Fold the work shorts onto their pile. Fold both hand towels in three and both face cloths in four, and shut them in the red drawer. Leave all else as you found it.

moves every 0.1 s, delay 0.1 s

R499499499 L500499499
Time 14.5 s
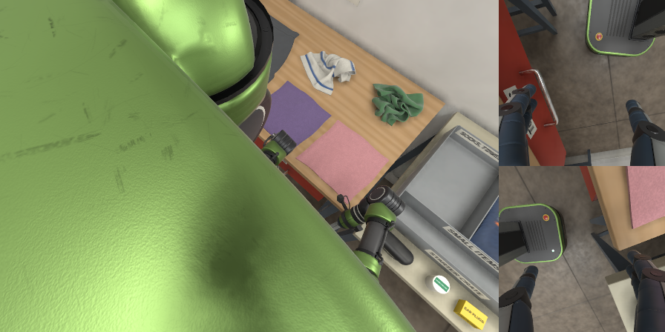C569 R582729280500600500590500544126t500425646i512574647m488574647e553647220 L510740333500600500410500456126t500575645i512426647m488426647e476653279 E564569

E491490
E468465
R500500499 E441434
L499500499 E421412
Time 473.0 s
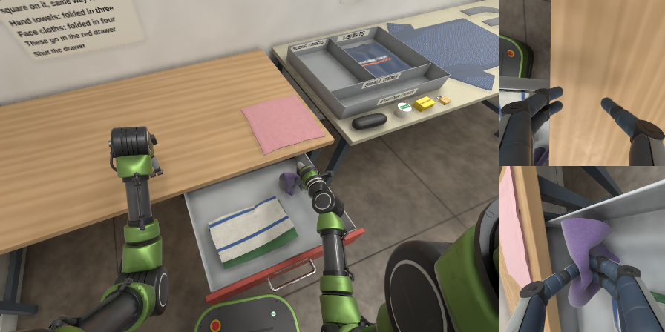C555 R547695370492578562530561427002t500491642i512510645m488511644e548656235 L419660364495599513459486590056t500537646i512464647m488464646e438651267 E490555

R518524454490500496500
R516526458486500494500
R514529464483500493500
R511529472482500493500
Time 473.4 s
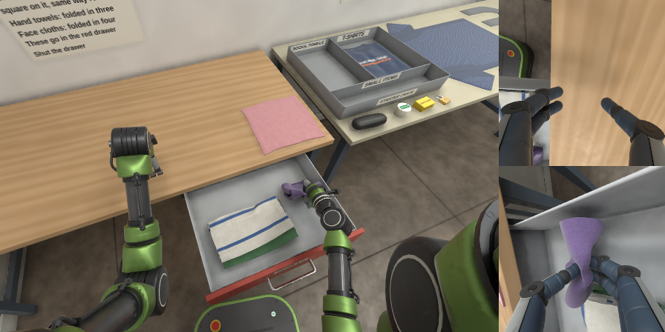C555 R553704355496585552533551420002t500491642i512510645m488511644e546654228 L419660364495599513459486590056t500537646i512464647m488464646e438651267 E490555

R509527478483500493500
R507523484485501494500
R505517489489501496500
R503510494493500497500
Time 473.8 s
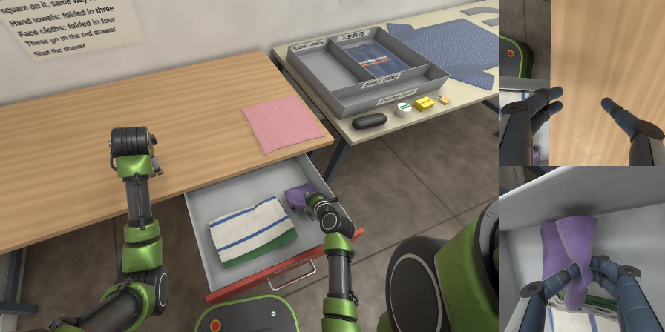C555 R556713348503593536536532412002t500492642i512510645m488512645e546655229 L419660364495599513459486590056t500537646i512464647m488464646e438651267 E490555

hold
hold
R500500499
hold
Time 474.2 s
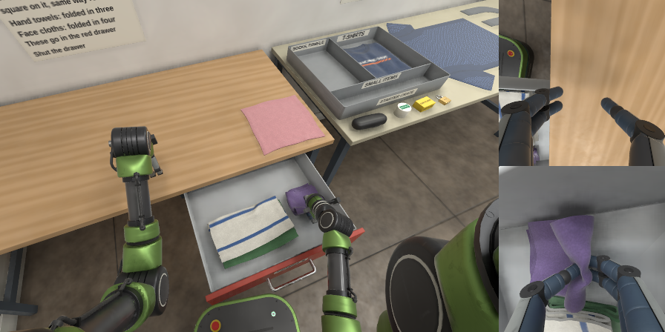C555 R557715347504595531536528411002t500492641i512510645m488512645e546655229 L419660364495599513459486590056t500537646i512464647m488464646e438651267 E490555

hold
R497500497499500500500
R495500494498500500500
R493500492497500499500
R493500492497500499500t500515493m500485494
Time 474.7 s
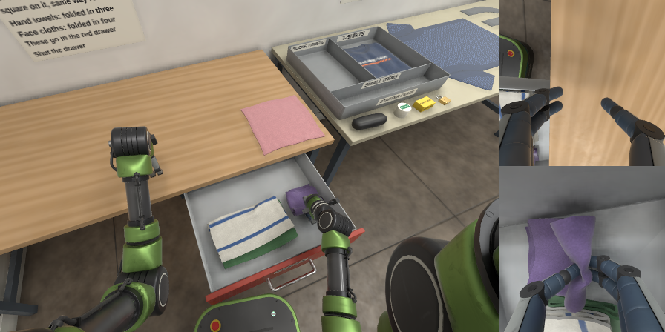C555 R556716345505595530536526411002t500492641i512510645m488512645e547655228 L419660364495599513459486590056t500537646i512464647m488464646e438651267 E490555

R495500493t500506497i500495497m500494497
R498499495498500499500t500487503i500512501m500511501
R500499496t500473504i500524502m500523502
R501498496t500471503i500524501m500524501
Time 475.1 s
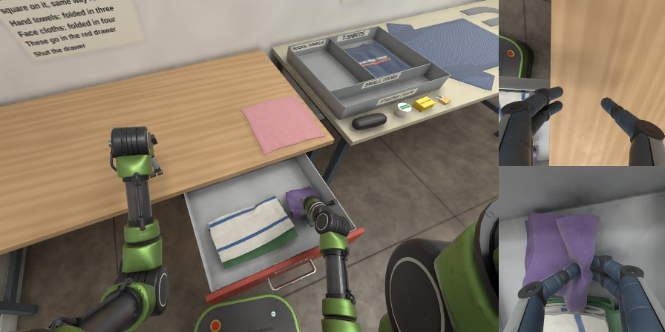C555 R554716344506596527537523410024t500480644i512521646m488521646e547654228 L419660364495599513459486590056t500537646i512464647m488464646e438651267 E490555

R501498496499500500500t500481501i500516500m500516500
R501498496t500493500i500506500m500506500
R501498497499500500500t500499500
R501498497499500499500
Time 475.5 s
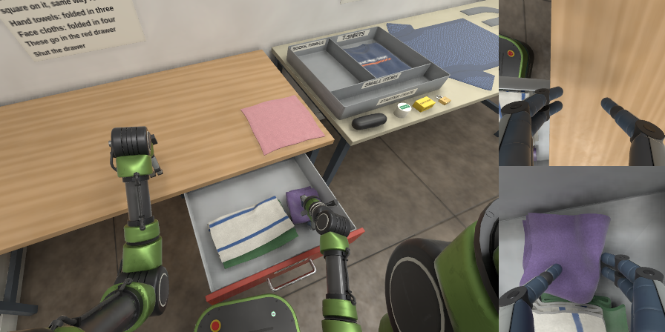C555 R555715343506596526537522410057t500462645i512536647m488536647e547654227 L419660364495599513459486590056t500537646i512464647m488464646e438651267 E490555

R502498496498500499500
hold
R501498496
R501498496499500500500
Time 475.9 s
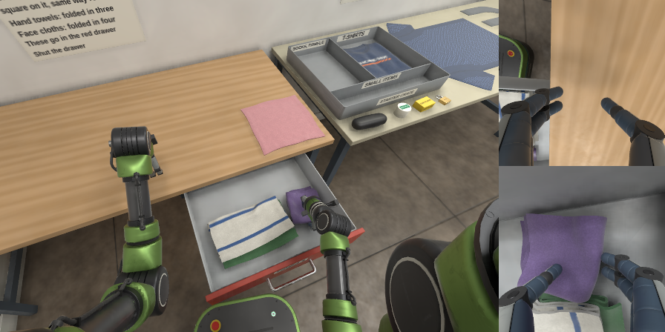C555 R555715342507597525537521409057t500462645i512536647m488536647e547654227 L419660364495599513459486590056t500537646i512464647m488464646e438651267 E490555

hold
hold
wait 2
R500491500
R499483501
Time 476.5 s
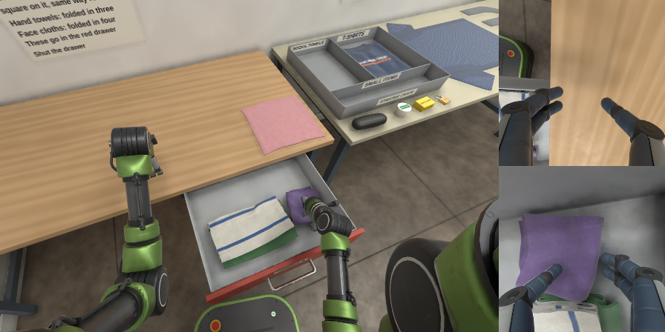C555 R555714341507597524537520409057t500462645i512536647m488536647e547654227 L419660364495599513459486590056t500537646i512464647m488464646e438651267 E490555

R498476501
R497473502
R496469504 L501499500
R495466506499499501500 L502500502
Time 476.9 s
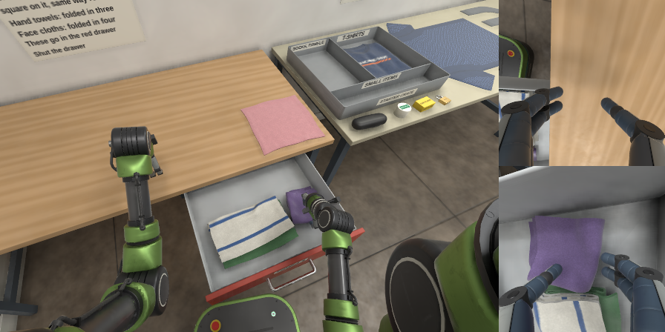C555 R555707342507597524537520409057t500462645i512536647m488536647e547654227 L419660364495599513459486590056t500537646i512464647m488464646e438651267 E490555

R490461511498498501500 L505501507
R486457516498497502500 L508502512499501500500
R480454522498497502500 L513503518
R477453526498497502500 L515503521
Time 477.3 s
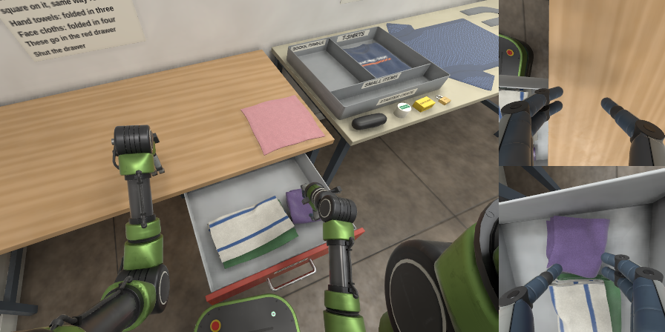C555 R551694346505597522539519410057t500462645i512536647m488536647e549656234 L420661367495599513460486591056t500537646i512464647m488464646e438650270 E490555

R474455529498497502500 L518503524499501499500
R472458531497496502500 L519504524
R471466532497496503500 L518503523
R472474533 L517503521
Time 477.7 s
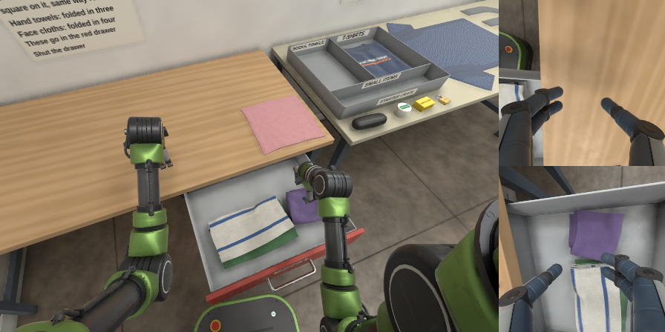C555 R542679356502598520542517411057t500462645i512536647m488536647e550658250 L426662375495599511461488591056t500537646i512464647m488464646e440647276 E490555

R472481533498497502500 L516502519500501500500
R472484534498497501500 L516503517
R472487536498498501500 L516502517
R471488537498498501500 L515503516499500500500
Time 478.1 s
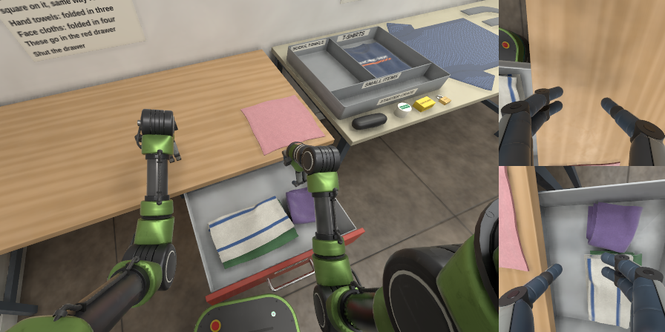C555 R533673367500599517545515412057t500462645i512536647m488536647e549657266 L432663381496599511461488592056t500537646i512464647m488464646e442645281 E490555

R470489539498498501500 L515502516
R469489540498498500500 L515502515
R468490542498498500500 L515502515500501499500
R467491543498498501500 L515502515
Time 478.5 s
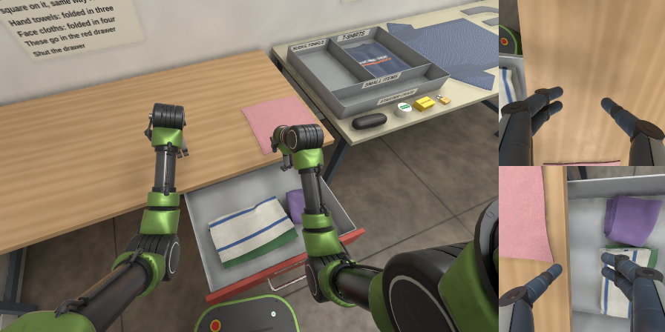C555 R523670380499599514546513412057t500462645i512536647m488536647e545653282 L437664387495599510461489592056t500537646i512464647m488464646e444642285 E490555

R467492545498498501500 L516502515
R466493546498498501500 L516502515
R465494548498497501500 L516502514499500500500
R464494550 L516502514
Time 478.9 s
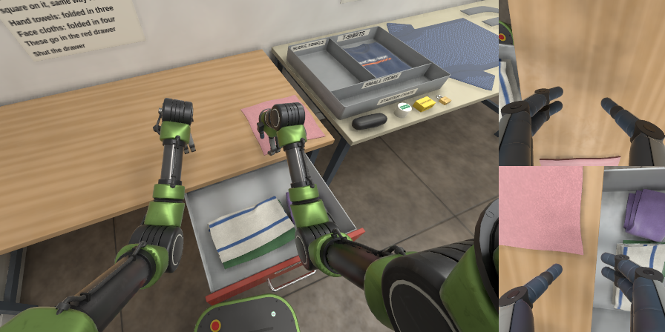C555 R512668396498599511548510413057t500462645i512536647m488536647e539645298 L442665392496599509462490592056t500537646i512464647m488464646e446639289 E490555

R463495552499498501500 L516502513499501499500
R465496550499498501500 L515501512
R475497535 L511500507
R487498518500499500500 L506499503
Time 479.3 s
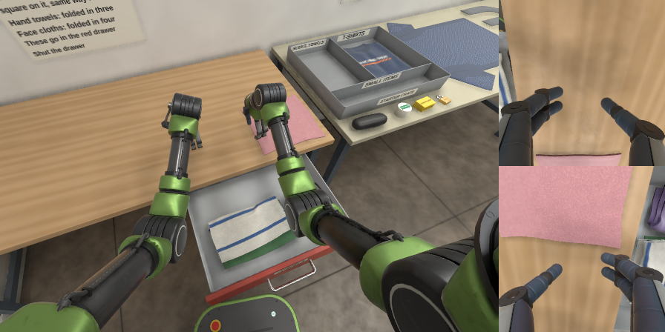C555 R499667413497600508551508414057t500462645i512536647m488536647e533632313 L447666397497600508463491592056t500537646i512464647m488464646e448635293 E490555

hold
hold
R500499499 L500499499
hold
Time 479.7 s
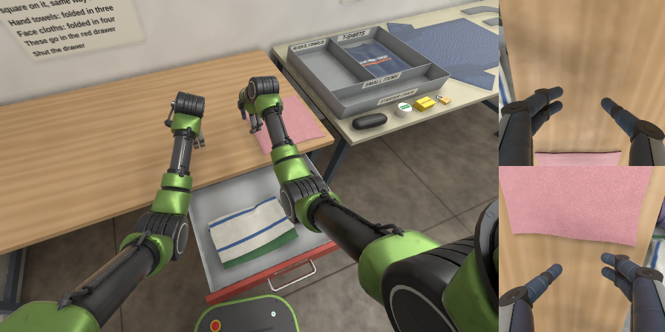C555 R498666416497600508551508415057t500462645i512536647m488536647e532631315 L448666397497600508463491592056t500537646i512464647m488464646e448635293 E490555

B501497500
B502489501
B505478501
B507466502
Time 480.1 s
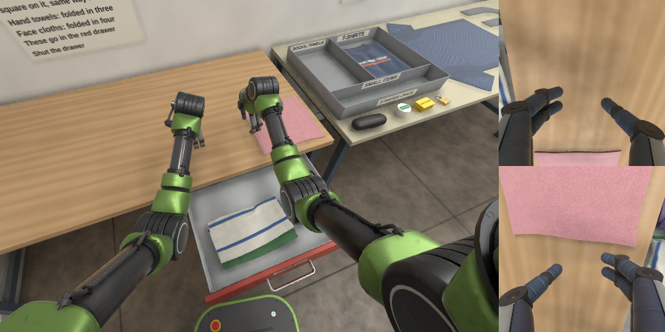C555 R498666416498600508551508415057t500462645i512536647m488536647e535631316 L449666398498600508463491592056t500537646i512464647m488464646e451635294 E490555

B510455502
B511447502
B513441502
B513438503
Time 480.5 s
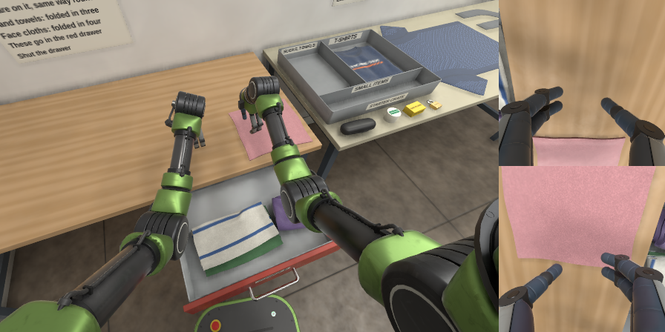C555 R498667416497600508551508414057t500462645i512536647m488536647e535631316 L449666398497600508463491592056t500537646i512464647m488464646e452635295 E490555

B514437504
B514438503
B513442503
B511447503
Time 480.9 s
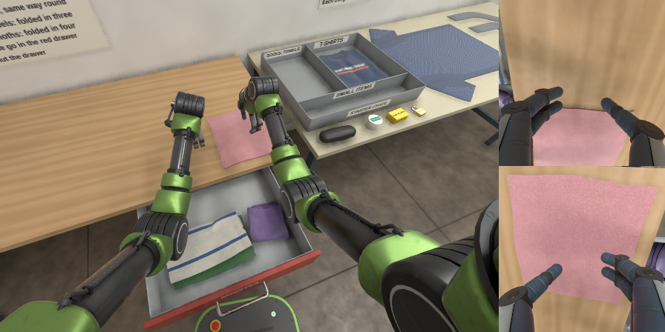C555 R497666416497600508551509415057t500462645i512536647m488536647e534631316 L448666397497600508463491592056t500537646i512464647m488464646e450635294 E490555

B510455502
B508465501
B505476501
B502487501
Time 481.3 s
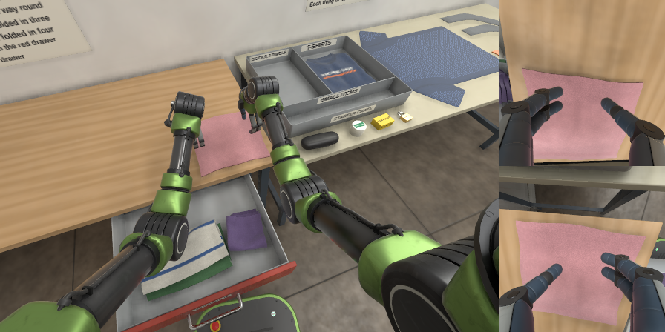C555 R497667415497600508551509415057t500462645i512536647m488536647e531631314 L447666397497600508463491592056t500537646i512464647m488464646e447635293 E490555

hold
hold
hold
hold
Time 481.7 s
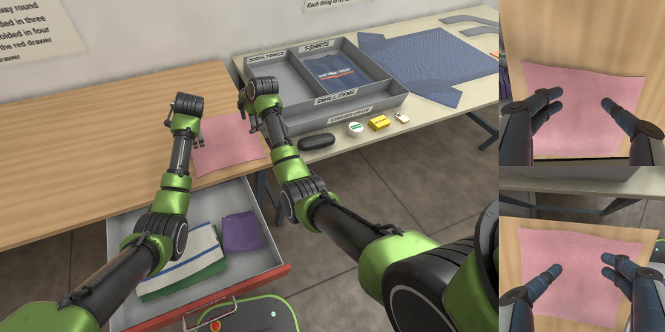C555 R497666416497600508551508415057t500462645i512536647m488536647e532631315 L448666397497600508463491592056t500537646i512464647m488464646e448635293 E490555

hold
hold
hold
hold
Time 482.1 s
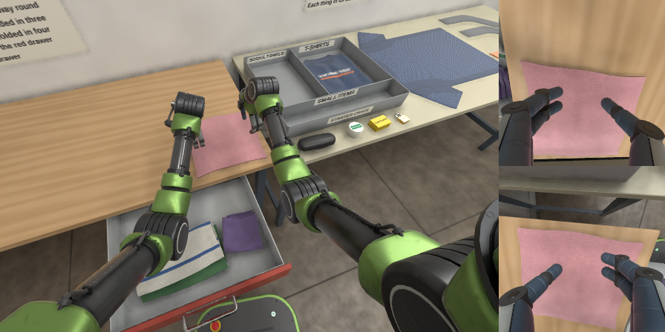C555 R497666416497600508551508415057t500462645i512536647m488536647e532631314 L448666397497600508463491592056t500537646i512464647m488464646e448635293 E490555

hold
hold
hold
R500508502499501500500 L499508503499500500500
